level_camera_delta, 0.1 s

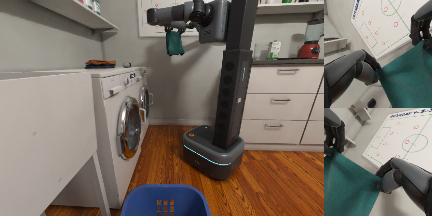R 196 -308 1646, -53 74 41, -50 -67 55, 2, tips 15 42 121, 25 59 125, 6 62 126, -13 53 122. L 71 -310 1541, -32 73 60, 44 67 -59, 0, tips 17 -44 121, 25 -60 125, 6 -59 125, -13 -52 121. Base. Camera 884, 0 31 95, 100 2 0

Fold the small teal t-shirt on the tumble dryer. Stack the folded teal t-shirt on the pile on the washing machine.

R497500499500500500498t506529484i498478490m500486494r500500499 L498500500500500500500t504472485i498523490m500513494r500500500 B548503564
